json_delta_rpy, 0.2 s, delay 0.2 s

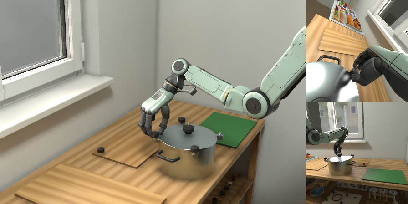R 630 170 938, -1 0 -100, 25 97 0, 24, tips 20 34 148, 31 76 150, 8 77 150, -13 49 79. Base. Camera -447 1210 1662, 67 -64 -37, -68 -73 2

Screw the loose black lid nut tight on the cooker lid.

{"arm": {"position": {"x": -0.1, "y": -0.1, "z": 0.0}, "rotation": {"roll": 0.0, "pitch": 0.3, "yaw": -15.2}, "grip": 0.06, "index": {"index_x": 0.1, "index_y": -1.0, "index_z": -0.5}, "middle": {"middle_x": 0.1, "middle_y": -1.0, "middle_z": -0.4}, "ring": {"ring_x": 0.0, "ring_y": 0.1, "ring_z": -1.8}}}
